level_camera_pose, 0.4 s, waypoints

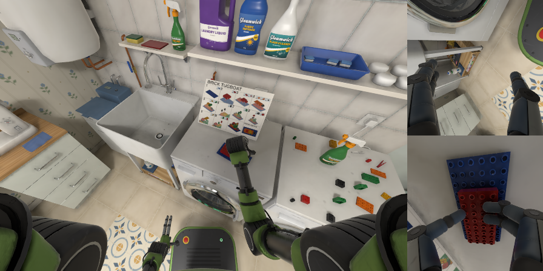R 200 718 436, 7 99 12, -57 14 -81, 27, tips 0 -24 129, 12 20 127, -12 20 128. L -218 1084 99, 0 69 72, 0 72 -69, 126, tips 0 75 145, 12 -74 147, -12 -74 147. Base. Head 0 52. Camera 1596, 0 78 62, 100 0 0
R550679359507599512443514419027t500500500i500500500m500500500 L445771275500569572500572431126t500500500i500500500m500500500 B500500500 E500500

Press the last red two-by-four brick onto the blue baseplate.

R550678359509599513443515419038i500510508m500510508 L446771275500569572500572431126
